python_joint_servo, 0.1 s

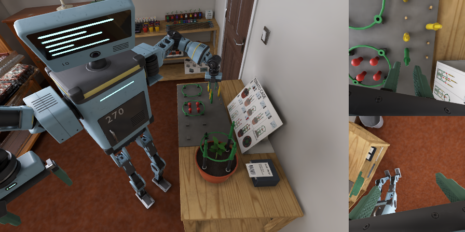R joints -6 135 29 94 134 -94 23, 374 -375 558, 3 0 -100, 0 -100 0, 110. L joints 96 117 -111 103 -95 69 -73, 146 654 153, 0 0 -100, 86 51 0, 26. Torso joints 521. Base. Camera 730 -242 973, -53 45 -72, 71 70 -9
right.servo_j([-0.109, 2.360, 0.506, 1.641, 2.340, -1.634, 0.406])
right.gripper.move(0.110)
left.servo_j([1.681, 2.047, -1.939, 1.806, -1.662, 1.212, -1.266])
left.gripper.move(0.026)
torso.move(0.521)
base.move(0.000, 0.000, 0.000)

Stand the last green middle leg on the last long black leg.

left.servo_j([1.676, 2.029, -1.978, 1.789, -1.664, 1.168, -1.263])
